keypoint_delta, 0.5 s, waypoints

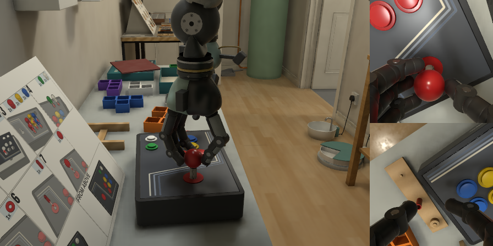R 42 277 781, 1 100 0, -41 0 -91, 30, tips 0 -25 145, 23 103 129, 0 23 147, -23 103 129. L 16 299 570, 0 100 0, 87 0 -49, 32, tips 0 23 144, 23 -16 145, 0 -27 148, -23 -17 145. Base. Camera 404, 0 38 92, 100 1 0

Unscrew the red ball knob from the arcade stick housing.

R499500500504500504498501496t500500500i500500500m500500500r500500500 L499500500457500455539500545t500512500i500485501m500494499r500486501 B500499500
